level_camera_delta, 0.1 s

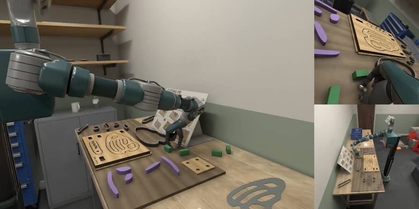R 65 383 891, 0 100 0, -98 0 19, 10, tips 15 29 125, 15 65 125, 7 43 74, -10 40 66, -22 39 59. Base. Camera 416, -1 19 98, 100 5 0

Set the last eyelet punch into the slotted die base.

R500497501500500500500t500500500i500501500m500500500r500500500l500500500 B500500500
